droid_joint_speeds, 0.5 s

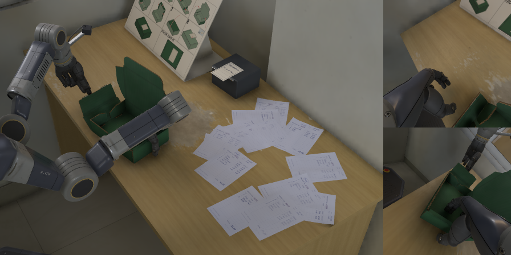R joints -6 47 4 54 35 -103 -90, 544 -66 17, 1 1 -100, -18 98 1, 60, tips 15 9 125, 24 84 126, 6 84 125, -10 40 66, -22 40 60. L joints -50 47 70 104 -47 -95 53, 490 213 63, 22 -46 -86, -16 -89 44, 46, tips 15 -16 124, 24 -77 125, 7 -77 125, -10 -40 66, -21 -39 60. Torso joints 493. Base. Camera 65 -1042 1060, 41 62 -67, 84 -55 0

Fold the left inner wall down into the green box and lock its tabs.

[0.00, 0.00, 0.00, 0.00, 0.00, 0.00, 0.00, 0.38, 0.000, 0.000, 0.000, 0.000, 0.000, 0.000, 0.000, 0.000, 0.000, 0.000, 0.000, 0.000, 0.000, 0.000, 0.000, 0.11, 0.21, 0.12, -0.16, 0.09, -0.19, 0.12, 0.52, 0.000, 0.000, 0.000, 0.000, 0.000, 0.000, 0.000, 0.000, 0.000, 0.000, 0.000, 0.000, 0.000, 0.000, 0.000, 0.000, 0.000, 0.000, 0.000]
